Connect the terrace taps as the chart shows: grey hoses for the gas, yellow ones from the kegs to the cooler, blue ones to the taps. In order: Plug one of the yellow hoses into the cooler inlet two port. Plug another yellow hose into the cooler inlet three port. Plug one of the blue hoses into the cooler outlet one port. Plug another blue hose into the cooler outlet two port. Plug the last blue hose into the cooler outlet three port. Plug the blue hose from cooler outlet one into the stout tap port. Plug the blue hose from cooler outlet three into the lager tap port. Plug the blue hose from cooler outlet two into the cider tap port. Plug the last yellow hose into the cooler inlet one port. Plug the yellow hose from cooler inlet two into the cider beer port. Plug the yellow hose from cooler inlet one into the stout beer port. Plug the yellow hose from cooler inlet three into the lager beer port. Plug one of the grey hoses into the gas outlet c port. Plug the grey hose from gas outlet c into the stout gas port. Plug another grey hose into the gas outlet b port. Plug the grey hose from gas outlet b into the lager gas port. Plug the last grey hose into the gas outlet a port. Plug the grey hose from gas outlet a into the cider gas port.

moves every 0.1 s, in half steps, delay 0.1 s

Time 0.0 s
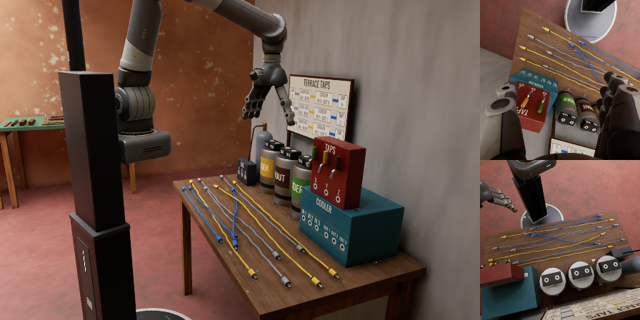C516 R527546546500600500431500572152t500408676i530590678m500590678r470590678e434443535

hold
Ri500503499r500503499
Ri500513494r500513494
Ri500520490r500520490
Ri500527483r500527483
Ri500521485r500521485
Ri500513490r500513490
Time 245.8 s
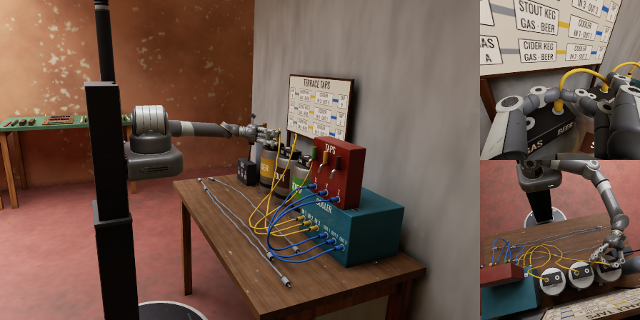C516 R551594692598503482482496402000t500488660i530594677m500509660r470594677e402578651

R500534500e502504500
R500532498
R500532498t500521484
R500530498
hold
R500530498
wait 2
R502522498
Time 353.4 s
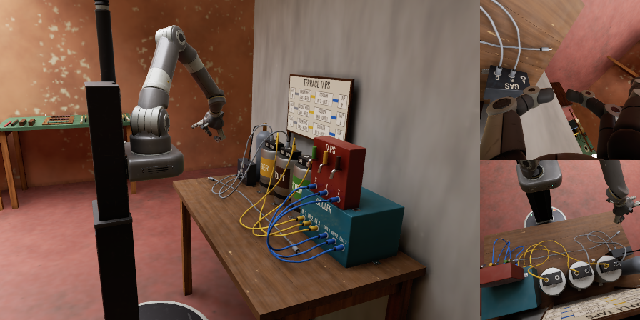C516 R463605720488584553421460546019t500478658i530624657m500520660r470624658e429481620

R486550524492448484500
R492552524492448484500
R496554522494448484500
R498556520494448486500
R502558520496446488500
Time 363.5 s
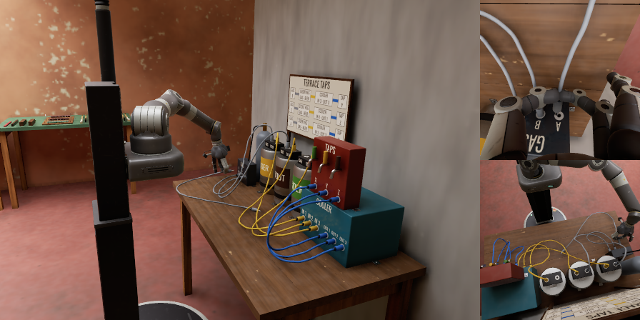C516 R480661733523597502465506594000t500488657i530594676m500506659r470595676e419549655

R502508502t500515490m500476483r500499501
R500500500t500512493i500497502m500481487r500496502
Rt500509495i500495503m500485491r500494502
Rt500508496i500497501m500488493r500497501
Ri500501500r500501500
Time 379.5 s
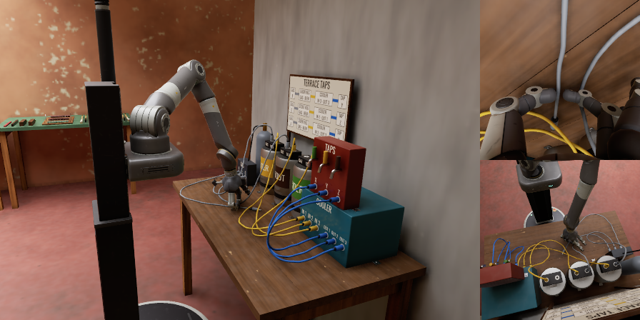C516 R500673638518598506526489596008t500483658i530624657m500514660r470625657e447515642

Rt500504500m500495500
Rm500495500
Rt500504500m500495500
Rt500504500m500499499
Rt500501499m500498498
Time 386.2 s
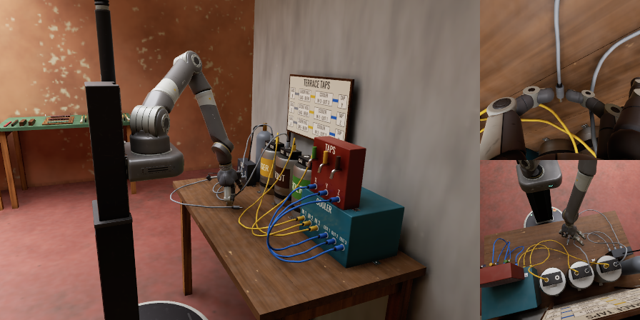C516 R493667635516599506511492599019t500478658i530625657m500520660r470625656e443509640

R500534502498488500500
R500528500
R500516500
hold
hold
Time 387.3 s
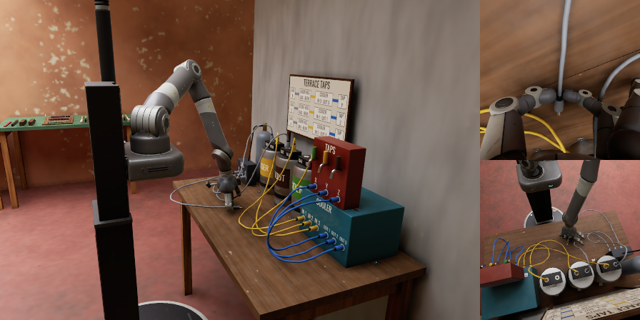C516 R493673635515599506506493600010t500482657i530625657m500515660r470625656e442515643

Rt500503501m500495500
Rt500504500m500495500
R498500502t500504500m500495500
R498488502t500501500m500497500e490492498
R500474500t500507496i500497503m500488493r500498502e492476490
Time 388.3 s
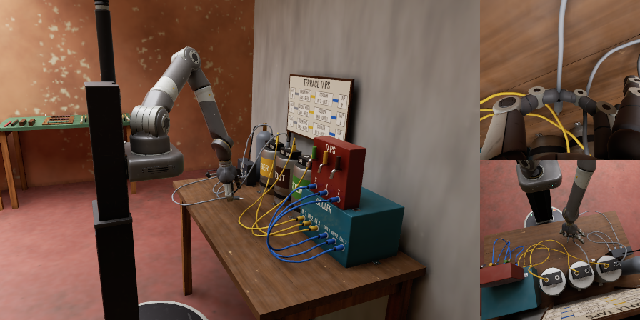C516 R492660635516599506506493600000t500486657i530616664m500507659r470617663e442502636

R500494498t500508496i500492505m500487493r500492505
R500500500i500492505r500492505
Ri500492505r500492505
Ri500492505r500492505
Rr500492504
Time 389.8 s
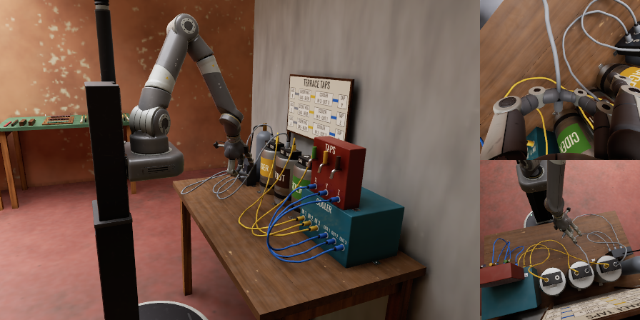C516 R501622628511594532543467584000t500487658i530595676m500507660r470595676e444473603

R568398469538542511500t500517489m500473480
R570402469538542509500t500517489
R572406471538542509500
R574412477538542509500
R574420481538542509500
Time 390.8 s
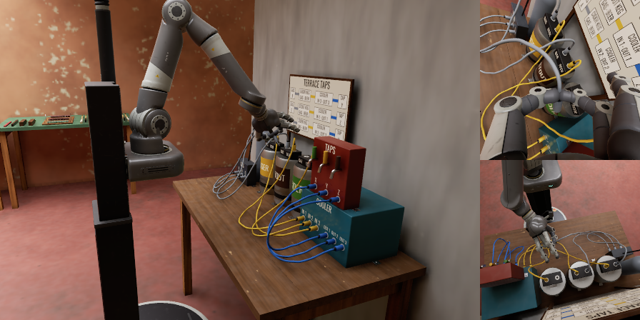C516 R542576618541559569585448493000t500488657i530594676m500506660r470595676e445463574

R564472507536544501500
R556480511534546498500
R548488511532548498500
R540496511528546496500
R534500512526544496500
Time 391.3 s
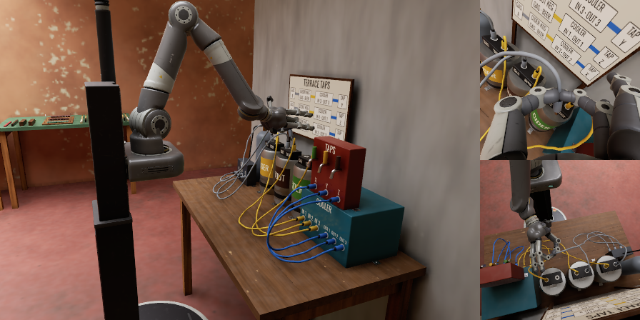C516 R558569620569538561572459444000t500488657i530594676m500506660r470595676e449465579

R530506514524544496500e503516554
R526508514522544496500e497524574
R526508514520544496500e493526580
R526508514522546496500e491528576
R528508514522546498500e491534574
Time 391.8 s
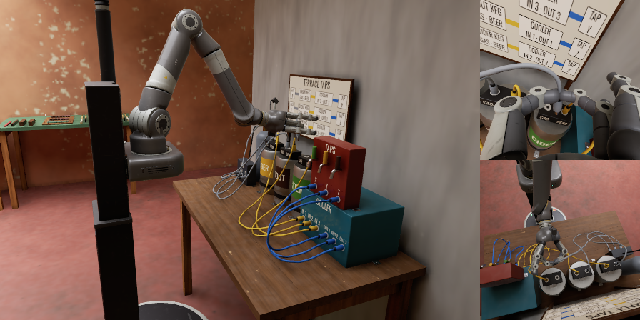C516 R567570623590525535541474413000t500488657i530594676m500506660r470595676e450470594

R530508516522546498500
R530506518524548496500e479548588
R530508516524550496500m500473480e462566609
R528514518522546498500e456580615
R522532520518536498500e475582596
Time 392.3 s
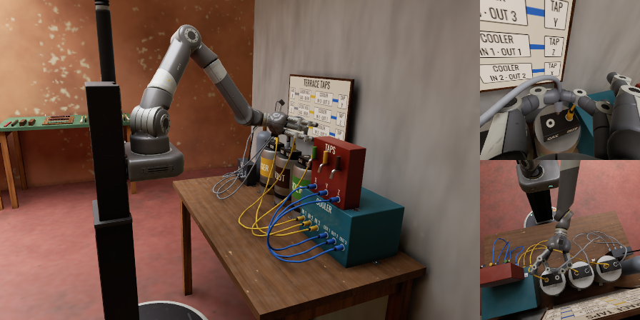C516 R577572625598519498499496400000t500488657i530594676m500507660r470595676e445482616

R514548514512526498500
R506550506t500516490
R502536502500504500500
R500518500m500474480r500499500
Rt500512493i500497501m500478485r500497501
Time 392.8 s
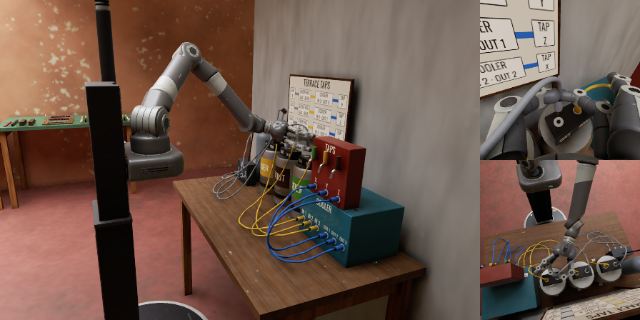C516 R579582627597519484483503402000t500489657i530594676m500507660r470594676e443499633

R500502500t500509495i500494502m500483489r500494502
Rt500507497i500497502m500486492r500497501
Ri500501500r500501500
Rt500508496
Ri500502499r500503499
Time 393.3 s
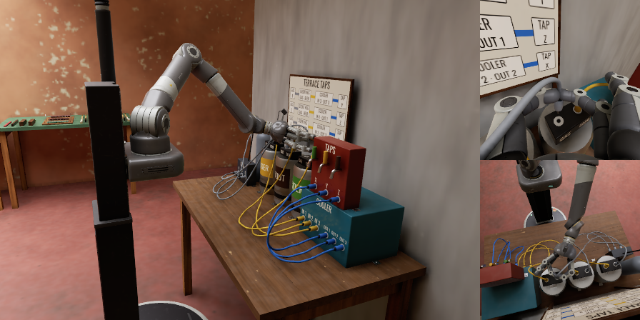C516 R579582627597519484483503402000t500488658i530592678m500507661r470592677e443499633

Ri500502499
R498504500500500502500
R496512500498498504500
R494516502496498508500
R494518502496498508500
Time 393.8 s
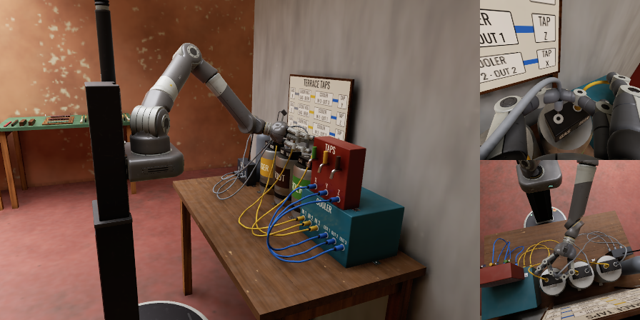C516 R579584627597521484484501401000t500488658i530594677m500507661r470594677e444499633

R496516502498498506500
R498510500498500504500
hold
hold
hold
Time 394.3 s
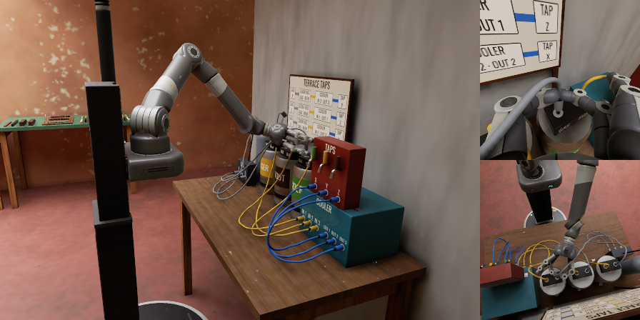C516 R578587628596524484484499401000t500488658i530594677m500507661r470594677e444499633

hold
R500500498502500504500
R502502498
R504506496502500504500
R506512498
R506512498
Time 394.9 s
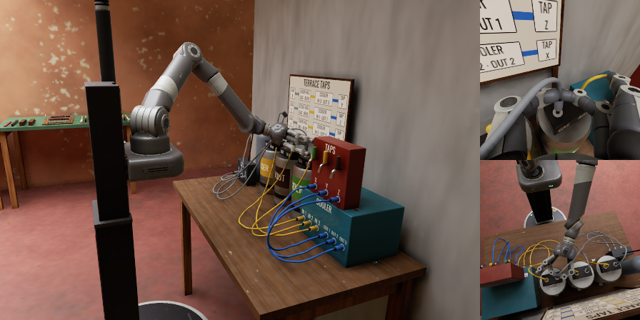C516 R578588627595526485484499401000t500488658i530594677m500507661r470594677e445498632

R506514500
R502514500
R500514500
R498508500
R498506500500500500500t500509495m500484490
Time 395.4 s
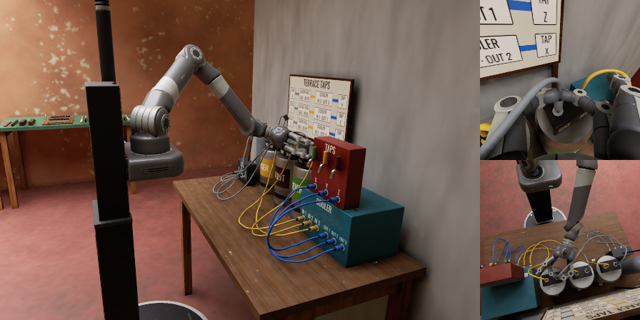C516 R579591627595526485484500401000t500488658i530594677m500507661r470594677e447500633

Rt500511493m500481487r500501500
Rt500513492m500479485
R500506500t500515491i500501500m500475482
R500514500t500516490m500473480
R500524500t500517489m500472478
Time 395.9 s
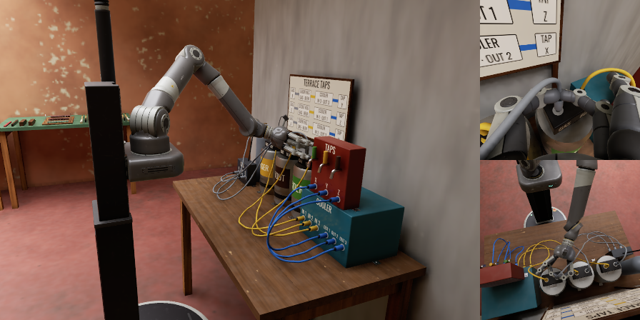C516 R579591627595526485484500401000t500488657i530594676m500507661r470595677e447501633

R498530500
R498530502t500518488
R498532502m500472479
R496534502
R494528502
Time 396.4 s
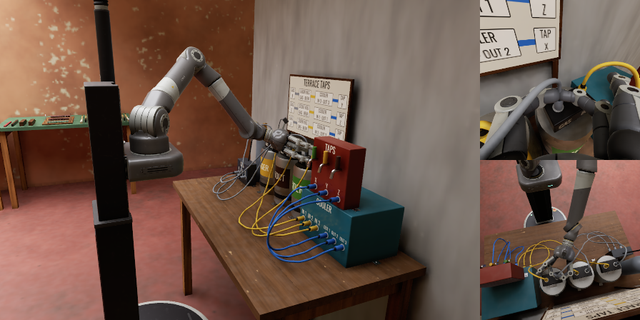C516 R579595627595527485484501401000t500488658i530595677m500506660r470595677e448503635

hold
hold
R494518502
R496510502
R498500502
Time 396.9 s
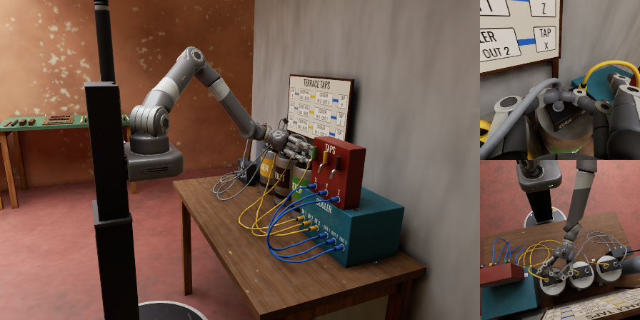C516 R579595627595527485484502401000t500488658i530595677m500506660r470595677e448502634

R500494502
R500494502
hold
R500498500
hold
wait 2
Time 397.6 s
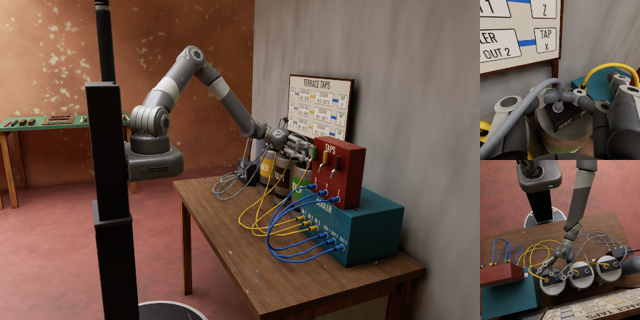C516 R579594627595527485484500401000t500488658i530595677m500506661r470595677e447501634

R500494500
R500492500
hold
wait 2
R498514500
R496530500
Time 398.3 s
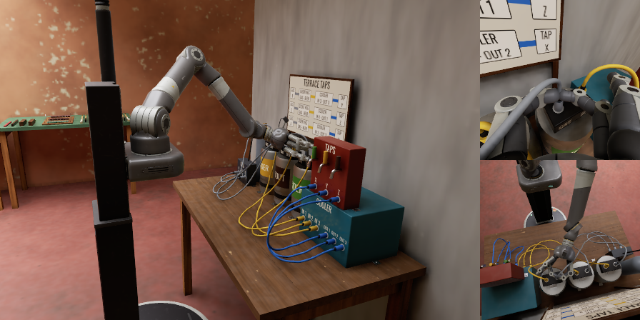C516 R579593627595527485484500401000t500488658i530595677m500506661r470595677e447501634

R494528502
R494526502
R494526502
R494524502
R496512502
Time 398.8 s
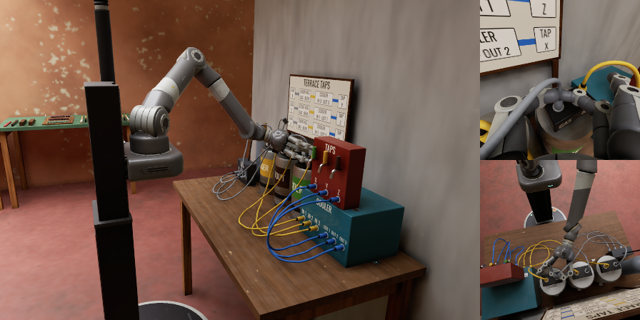C516 R579595627595526485484501401000t500488658i530595677m500506660r470595677e448503635

R500500500
R500498502
hold
R500502500
R500502500
Rm500473479
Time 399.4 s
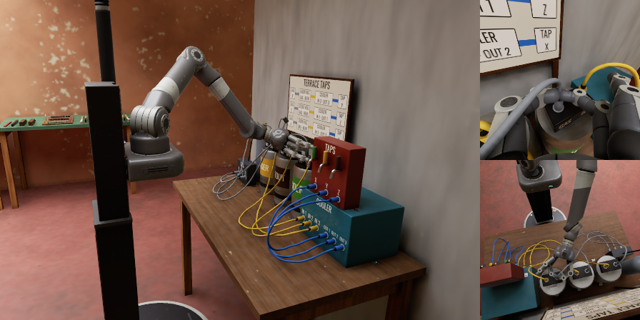C516 R579594627595527485484500401000t500488658i530595677m500506661r470595677e447502634

R496500502t500509493i500507496m500484487r500508496
R490498502t500492498i500520488m500508496r500520488
R472488504t500480501i500521488m500524500r500521487
R450474505t500476502i500516489m500526500r500516489
R424456499t500478501i500513490r500513490
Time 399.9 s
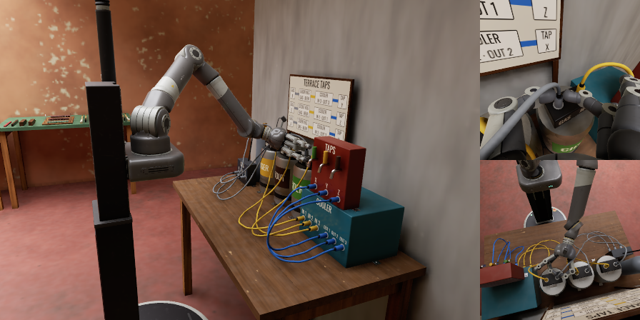C516 R575592627595527485484500401021t500477658i530614665m500521659r470614665e445500634

R412442489498498502500t500483500m500508500r500509493
R422448477498488508500t500488500e441418437
R440462465498480514500t500493500e467416418
R453472463498476518500t500497499
R456474465498474520500t500500499
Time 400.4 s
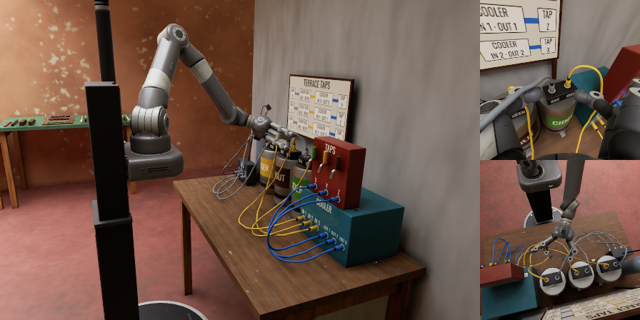C516 R555579622593535497498497400054t500456658i530625657m500534660r470625657e431476613

R458476465498474520500t500503500
R460478467498474520500t500504500
R460478467498474520500t500505501
R460478467498474520500t500505500
R462478467498474520500t500505500
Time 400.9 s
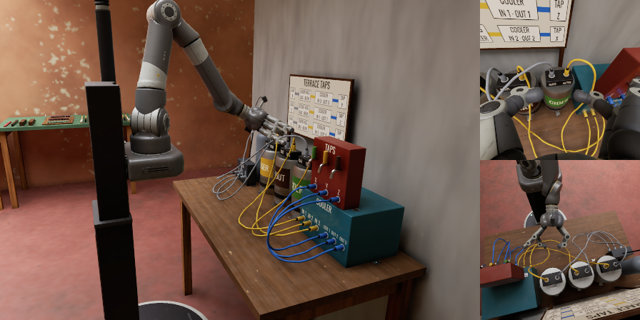C516 R545574614585550515520495402050t500461658i530625657m500534660r470625657e431462583

R464478467498474520500
R464478467498474520500
R464478467498476520500
R470480476500480516500
R480486486500484512500
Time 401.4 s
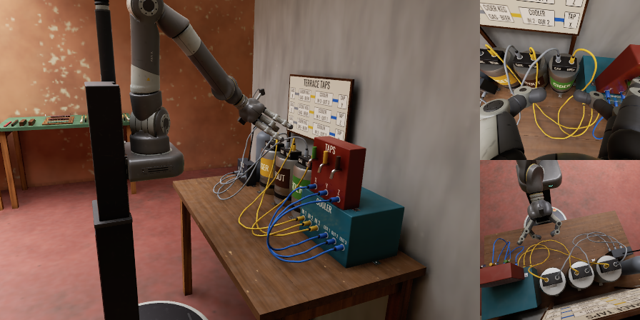C516 R534568606570564532543499410046t500465658i530625657m500534660r470625657e424459546

R490494494
hold
R500500500500500502500
hold
hold
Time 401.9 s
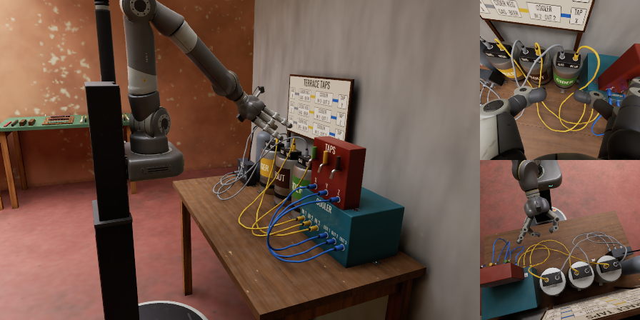C516 R532567605565567536548500412046t500465658i530625657m500534660r470625657e420460541

hold
hold
hold
hold
hold
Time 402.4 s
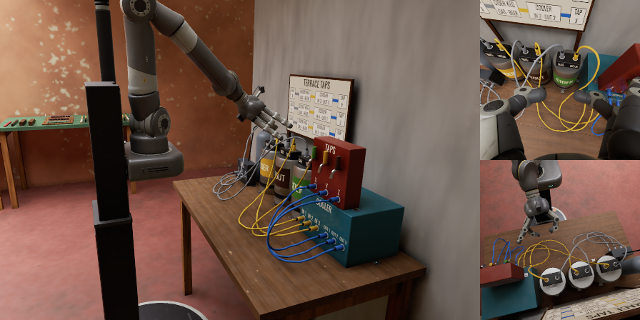C516 R532567605565567536548500412046t500465658i530625657m500534660r470625657e420460541

hold
hold
hold
hold
hold
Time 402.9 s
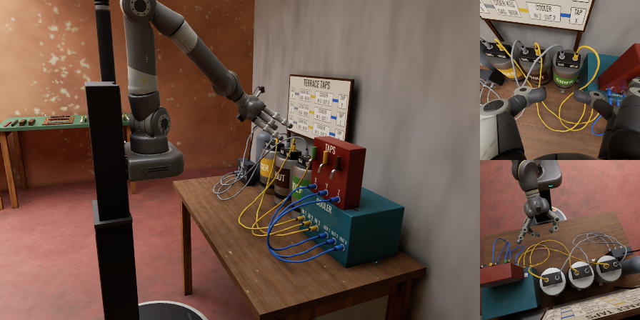C516 R532567605565567536548500412046t500465658i530625657m500534660r470625657e420460541

done
